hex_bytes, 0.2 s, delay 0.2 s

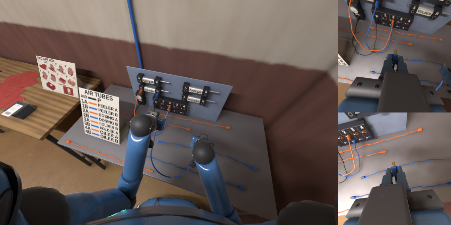R 165 616 314, 21 76 61, 95 0 -32, 16. L -50 536 377, 18 76 62, 96 0 -28, 16. Base. Camera 1638, 0 78 62, 100 0 0

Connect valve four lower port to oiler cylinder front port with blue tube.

7FE7F67FB800800800FFF800800800800800800FED800800800
